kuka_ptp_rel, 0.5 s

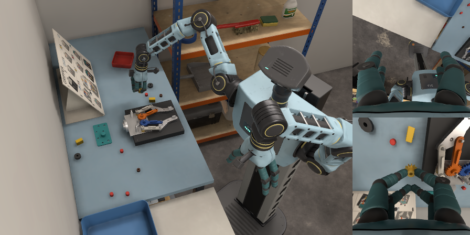R joints 32 131 -72 103 -56 46 79, 237 -637 114, 16 -7 -98, 37 93 -1, 10, tips 18 -14 130, 19 13 131, -19 6 128, -19 -7 128. L joints 162 15 -136 60 -26 115 -60, 412 166 532, 0 0 -100, 0 -100 0, 112, tips 19 66 131, 19 -66 131, -19 -66 131, -19 66 131. Torso joints 715. Base. Camera 927 424 1375, -43 -48 -76, -76 65 2

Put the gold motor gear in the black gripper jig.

R: PTP_REL {A1 -13.67, A2 -4.38, A3 20.88, A4 8.48, A5 -10.63, A6 -0.70, A7 25.15}
R: GRIP(0.0)
R: SET_index({index_x 0.0, index_y -1.0, index_z 0.1})
R: SET_middle({middle_x 0.0, middle_y -1.7, middle_z 0.7})
R: SET_ring({ring_x 0.0, ring_y 1.8, ring_z -0.4})
L: PTP_REL {A1 0.09, A2 -0.03, A3 0.04, A4 0.01, A5 0.04, A6 0.05, A7 0.07}
